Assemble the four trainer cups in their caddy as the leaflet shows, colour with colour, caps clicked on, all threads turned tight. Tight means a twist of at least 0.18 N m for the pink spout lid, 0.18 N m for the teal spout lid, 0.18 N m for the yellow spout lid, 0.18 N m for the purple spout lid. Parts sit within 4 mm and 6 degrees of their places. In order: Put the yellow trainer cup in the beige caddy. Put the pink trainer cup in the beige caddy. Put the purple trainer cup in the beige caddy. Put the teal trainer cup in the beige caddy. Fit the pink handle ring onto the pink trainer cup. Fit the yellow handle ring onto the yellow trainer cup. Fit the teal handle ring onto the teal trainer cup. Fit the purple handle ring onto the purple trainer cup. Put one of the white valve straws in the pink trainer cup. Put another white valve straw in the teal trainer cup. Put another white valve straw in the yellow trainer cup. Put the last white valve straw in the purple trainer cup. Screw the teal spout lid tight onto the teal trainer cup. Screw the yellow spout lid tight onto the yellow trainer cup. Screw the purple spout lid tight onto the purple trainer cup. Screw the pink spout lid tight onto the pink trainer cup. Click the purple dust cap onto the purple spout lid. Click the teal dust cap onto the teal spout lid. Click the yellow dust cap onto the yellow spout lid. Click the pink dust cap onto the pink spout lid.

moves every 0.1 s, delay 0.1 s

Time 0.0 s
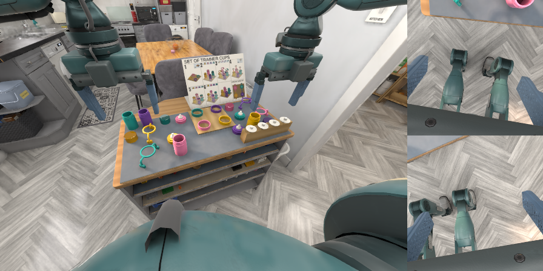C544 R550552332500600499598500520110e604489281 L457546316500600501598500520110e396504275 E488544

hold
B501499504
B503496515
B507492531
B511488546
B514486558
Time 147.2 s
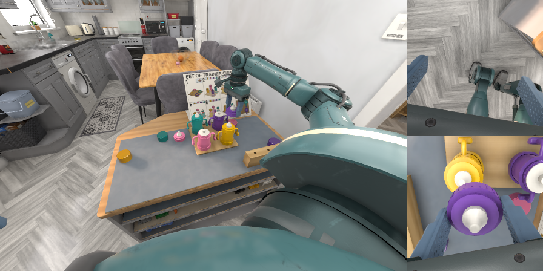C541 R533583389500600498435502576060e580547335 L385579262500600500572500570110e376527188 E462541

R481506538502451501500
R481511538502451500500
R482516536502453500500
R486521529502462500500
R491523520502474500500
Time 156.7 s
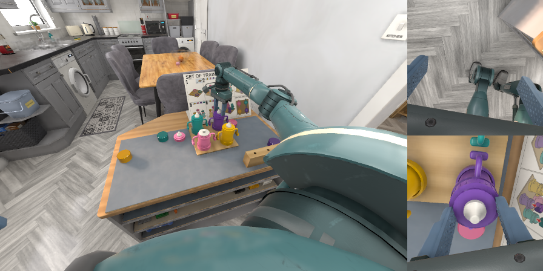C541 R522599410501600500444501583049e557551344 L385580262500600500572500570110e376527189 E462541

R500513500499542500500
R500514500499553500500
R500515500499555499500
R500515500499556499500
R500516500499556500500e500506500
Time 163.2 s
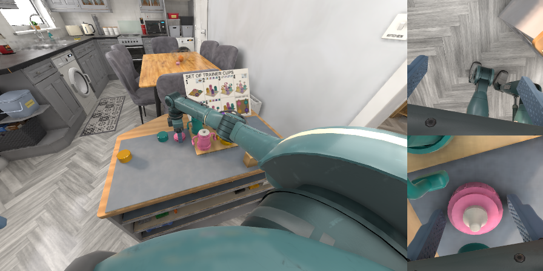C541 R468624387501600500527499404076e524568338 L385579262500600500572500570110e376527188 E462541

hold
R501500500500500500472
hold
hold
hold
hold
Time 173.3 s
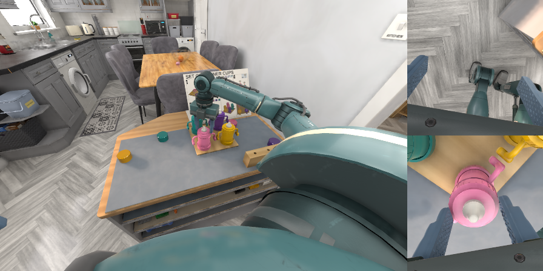C541 R502598370501600500598499482058e568558339 L385580262500600500572500570110e376527188 E462541

R500500500500443500500
R500500500500443500500
R499500500500443500500
R500500500500443500500
R500500500500443500500
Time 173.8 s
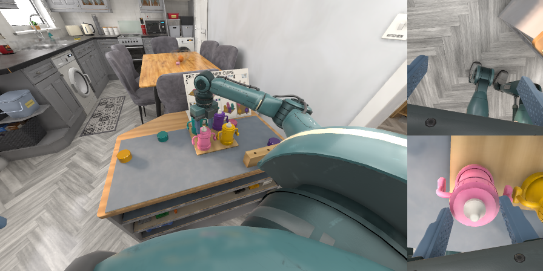C541 R502598370501600500567500574058e569556339 L385579262500600500572500570110e376527188 E462541

R500500500500443500500
R500501500500443500500e501494501
R500500500500443500500
R500500501500444500500
R500500500500443500500
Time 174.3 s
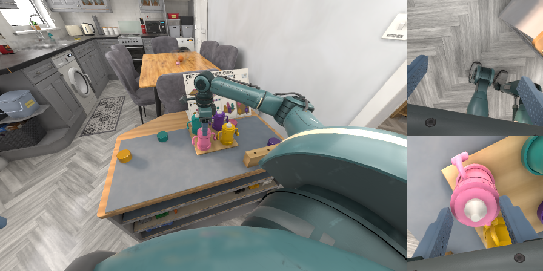C541 R502598370501600500472501596058e569554340 L385579262500600500572500570110e376527188 E462541

R499500500500443500500
R500500500500443501500
R500500500500443501500
R500501500500447500500
R500502500501466500500
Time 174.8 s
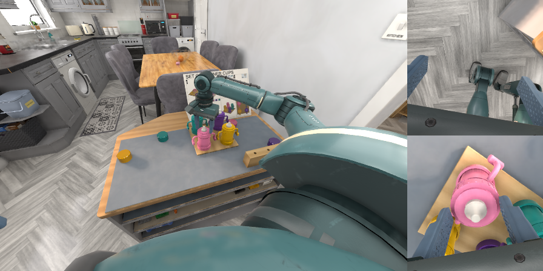C541 R502598370501600499404501528058e569554340 L385579262500600500572500570110e376527188 E462541

R500504500501486500500
hold
hold
hold
R500500500500500500478
hold
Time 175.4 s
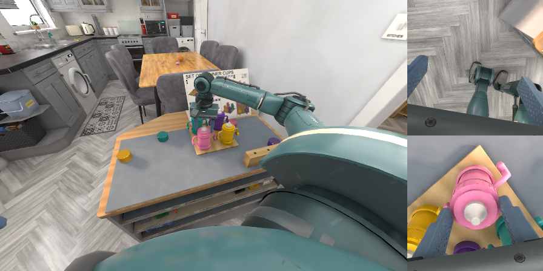C541 R502599370501600500401501515057e569554339 L385579262500600500572500570110e376527188 E462541

hold
hold
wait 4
R500505500
R500509500500504500500
R500511500499523500500
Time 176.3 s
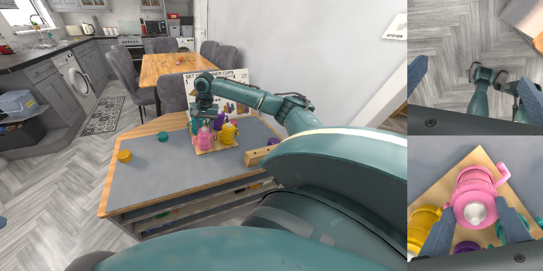C541 R502599371501600500401500517049e569554340 L385579262500600500572500570110e376527189 E462541

R500512500499543500500e501503499
R500512500499555500500e501503499
R500513500499557500500e501504499
R500514500499558500500
R501515500499558499500
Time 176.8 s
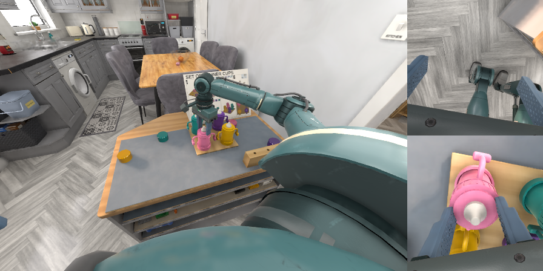C541 R501599371500600500452499588049e569555340 L385580263500600500572500570110e376527189 E462541

R501515500499557499500
R501516500499557499500
R500517500499558500500
R500517500499558500500
R501518500499558499500e501505498
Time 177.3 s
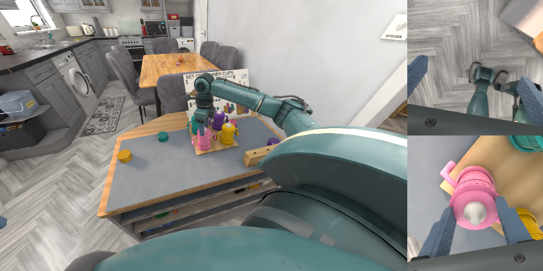C541 R501599371500600501550500587049e569557340 L385579263500600500572500570110e376527189 E462541

R501519499499557499500
R501520499498557500500
R500520499498557500500
R500521499498558500500
R500522499498558500500
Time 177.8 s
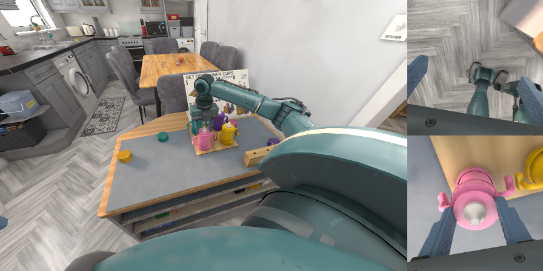C541 R501600371500600501600500503049e568559340 L385580263500600500572500570110e376527189 E462541

R500523499498558500500
R500523499499557500500e502508497
R500524499499557500500
R500525499499556501500
R500525499499547501500
